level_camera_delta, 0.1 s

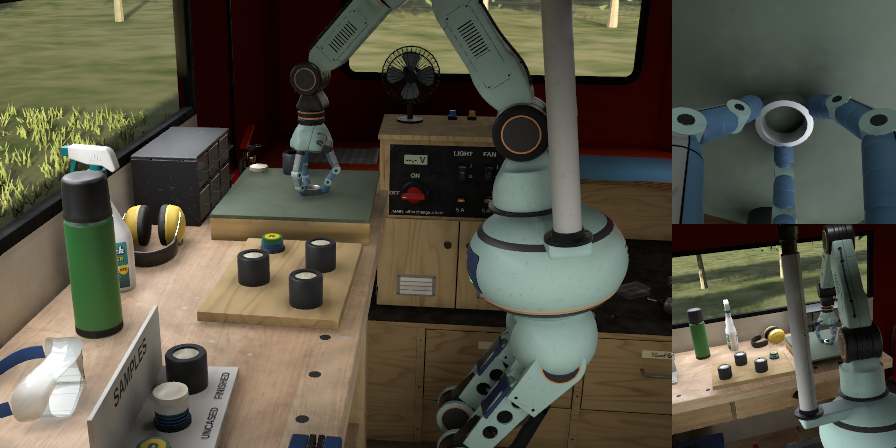R -54 534 1788, 0 100 0, -99 0 11, 40, tips 0 -28 146, 25 14 146, -25 14 146. Base. Camera 609, 0 33 94, 100 0 0

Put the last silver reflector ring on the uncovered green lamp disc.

R500495500500500500485t500508497i490495496m511494496 B500500500
